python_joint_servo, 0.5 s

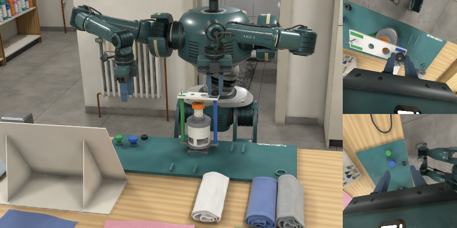R joints 130 61 -122 120 -72 84 -36, 381 -266 195, 0 0 -100, -100 2 0, 54. L joints 102 25 -83 98 103 -101 -99, 428 62 245, 0 0 -100, -11 99 0, 25. Torso joints 414. Base. Camera 2061 303 886, -89 -22 -40, -22 98 -4
right.servo_j([2.267, 1.066, -2.136, 2.089, -1.261, 1.468, -0.633])
right.gripper.move(0.054)
left.servo_j([1.787, 0.431, -1.446, 1.704, 1.798, -1.756, -1.725])
left.gripper.move(0.025)
torso.move(0.414)
base.move(0.000, 0.000, 0.000)

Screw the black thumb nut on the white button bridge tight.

right.servo_j([2.268, 1.066, -2.135, 2.089, -1.260, 1.469, -0.633])
left.servo_j([1.737, 0.428, -1.382, 1.708, 1.758, -1.804, -2.811])
left.gripper.move(0.040)
